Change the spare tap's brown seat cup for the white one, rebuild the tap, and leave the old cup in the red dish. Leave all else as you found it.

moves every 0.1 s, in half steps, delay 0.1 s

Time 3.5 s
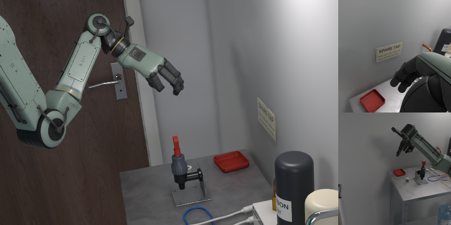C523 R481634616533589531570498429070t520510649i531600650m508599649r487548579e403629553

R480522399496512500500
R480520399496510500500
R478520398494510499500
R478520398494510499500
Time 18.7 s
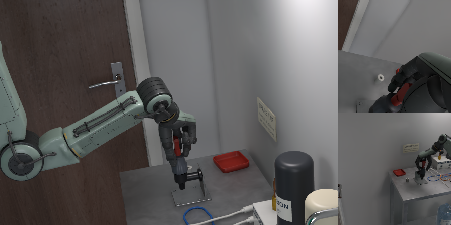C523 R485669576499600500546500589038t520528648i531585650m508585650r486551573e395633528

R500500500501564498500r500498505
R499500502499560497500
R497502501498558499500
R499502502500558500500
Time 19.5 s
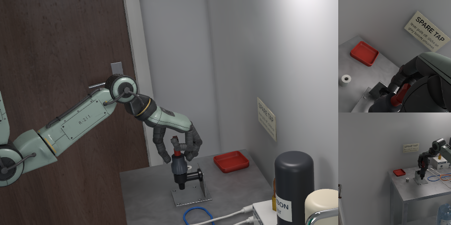C523 R485669576500600500599500515039t520527648i531585650m508585650r486548580e385634524

R501500503500566500500
R502500501500570500500
R502502501499576502500
R501502503499578502500t500502500i500497500m500498500
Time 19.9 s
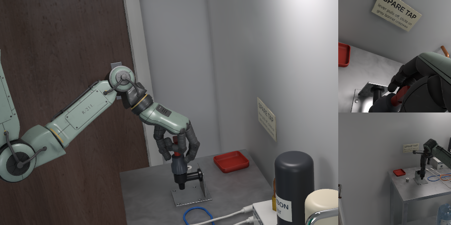C523 R485669576501600500591499459039t520527648i531585650m508585650r486548580e394633531

R501500503499572502500t500504500i500495500m500495500
R500500500499558502500i500495500
R500500500499530502500t500503500i500494500m501495500
Rt499503500i500494500m501495500
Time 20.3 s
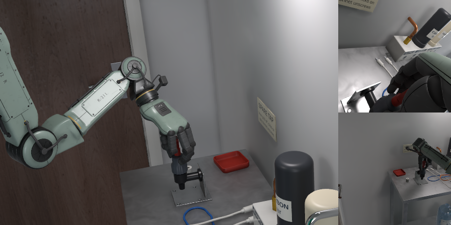C523 R486669577502600500564499423031t520531648i531581650m508581650r486548580e401632539

Rt500499500i500497500m501500500
Rt500505499i499497499m499497499r500500499
Rt501513497i498494498m499494497r500500497
R499500502500490500500t501516496i498493497m499492497r500500496
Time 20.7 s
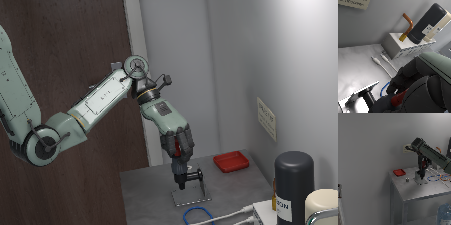C523 R486669576501600499561499421029t520531648i531578650m508580650r486548580e403632540

R498500499502466501500t501512497i499494498m500494498
R498500499502444501500t501513497i499492498m500493498r500500496
R498498499500430500500t501514497m500492498
R498500499500424500500t500516496i499490498m500492497r500501497
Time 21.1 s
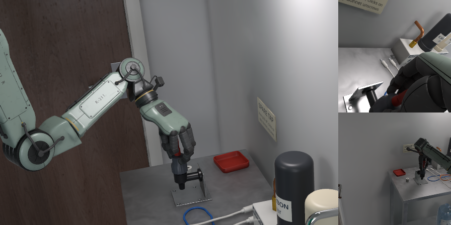C523 R485669576500600500578500437026t520533648i531578650m508579650r486548575e398633535

R500500500501426498500t500518495i499489497m500491497r500501497
R498500499501430498500t500519495r500501497
R498500499501432498500r500501497
R501500498501438498500r500501497
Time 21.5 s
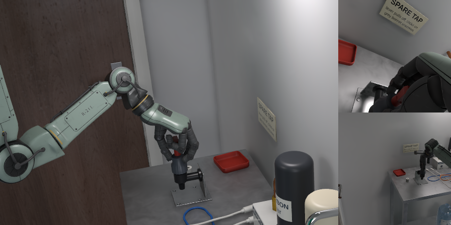C523 R485669576500600500600500494025t521533648i531577650m508578650r486549570e386634525

R501500498501440498500
R501500498500442500500r500502499
R501500498502442501500
R501500498502442501500
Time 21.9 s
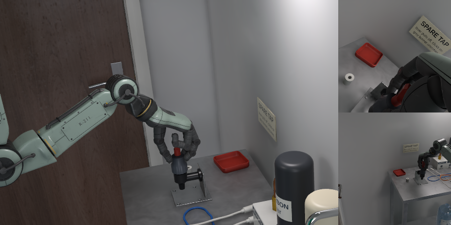C523 R485669576501600500594500534025t521533648i531577650m508578650r486551568e384634524

R501500498500440500500
R501500498500438500500
R501500498502438501500
R503500499502434501500
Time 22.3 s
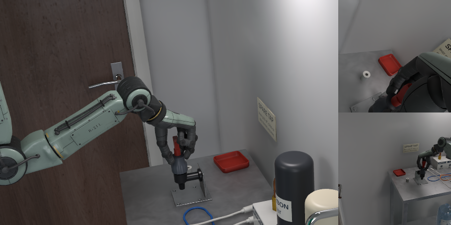C523 R485669576501600500570499572025t521533648i531577650m508578650r486552568e388634526

R503500499499428502500
R503500499499422502500
R503500499499416502500
R503500499499418502500
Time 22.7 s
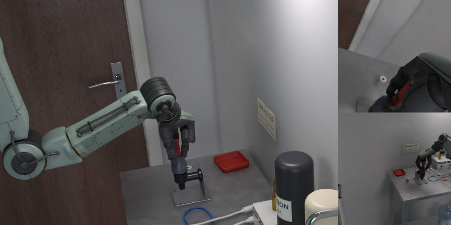C523 R485669576501600500523500597025t521533648i531577650m508578650r486552568e401633529

R503500499501426503500
R503500499501442503500
R503500499499470502500
hold
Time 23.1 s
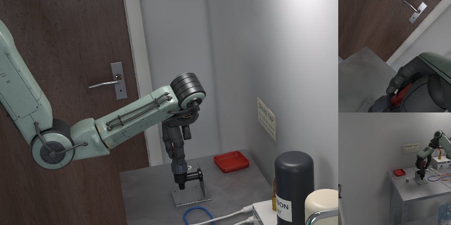C523 R485669576500600501469499595025t521533648i531577650m508578650r486552568e417629532

hold
Rt499511497i499494498m500495498
Rt500502500i500499500m500499500
R502500501500502500500t500499500i500501500m500501500
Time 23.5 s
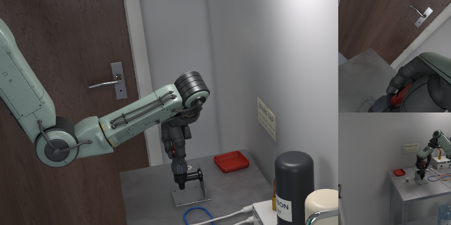C523 R485669576500600501466499594026t521533648i532577650m508578650r486552568e418629532

hold
Rt500499500i500501500m500501500
R503500499499506502500
R500500500499528502500t500496500i500504500m500504500
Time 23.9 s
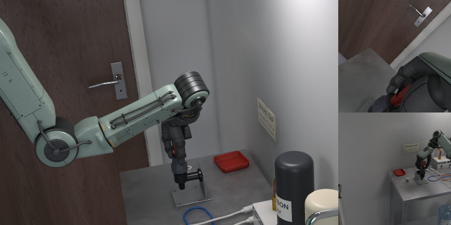C523 R486669576500600501467499594029t521531649i532579650m508580650r486552568e418629532

R500500500500552500500t499495500i499507500m500505500r500498505
R498500499501572498500i499506499r500497508
R497500498501582498500t499499500i499502500r500497508
R496500500500582500500r500499506
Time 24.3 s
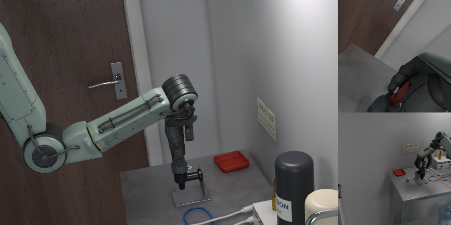C523 R486669576500600500502500600039t521527649i531586650m508585650r486550573e409632530

R497500501500578500500t499501500
R499500502499574497500r500500502
R499500502499568497500
R500500500501564498500r500500501
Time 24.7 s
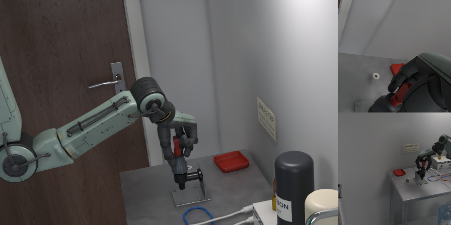C523 R485669576500600500558500582039t520527649i531585650m508585650r486548579e392634527

R500500500500560500500
R499500502498558499500
R499502502498558499500
R499502502500558500500
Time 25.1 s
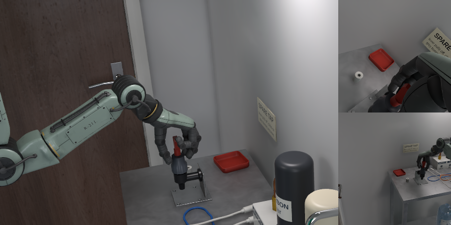C523 R485669576500600500588500547039t520527649i531585650m508585650r486548579e385634525

R499500502500558500500
R500500500498558499500
R502500501498562499500
R501500503500566500500
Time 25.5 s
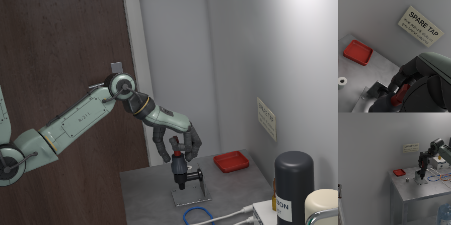C523 R485669576500600500600500504039t520527649i531585650m508585650r486548579e385634525

R501500503500570500500
R499500502499576502500
R501500503499578502500t500502500i500496500m500497500
R501500503499572502500t500505500i500494500m500494500
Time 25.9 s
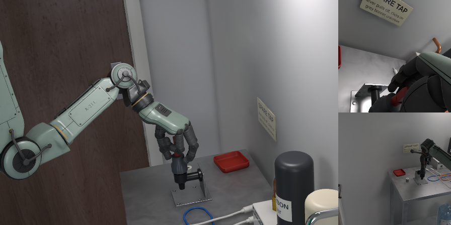C523 R485669576501600500588499452039t520527649i531585650m508585650r486548579e394633531

R502500501499558502500i500494500
R500500500499532502500t500504500i500494500m500494500
Rt500499500i500494500m500499500
R498502499501498503500t500502500i500498500m500498499
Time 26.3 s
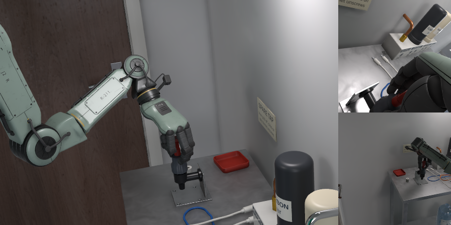C523 R486669577501600499561499421029t520531649i531579651m508581651r486548579e403632540

R498502499t500510498i499495498m500494497r500500498
Rt501518495i498492497m499491496r500500496
R497502501500490500500t501521494i498490497m499489496
R498500499500466500500r500500497
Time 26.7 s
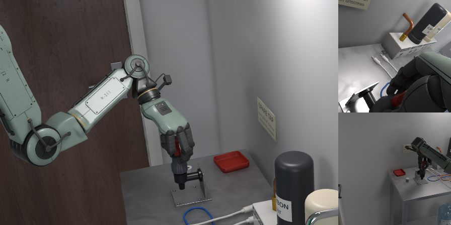C523 R486669577501600500561499421027t520533649i531577650m508579650r486549577e403632540

R497500498500444500500i499489497r500500497
R497500498500430500500r500501497
R499500497500422500500r500501497
R499500497500424500500r500501497
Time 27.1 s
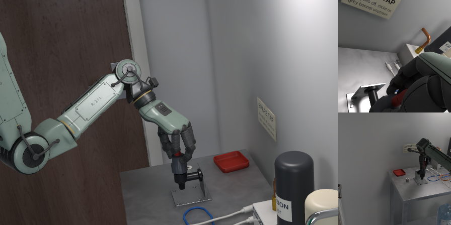C523 R485669577501600500586499449026t521533648i531577650m508579650r486549573e395633533

R499500497500430500500
R499500497501434498500r500501497
R499500497503436499500
R500500496503440499500
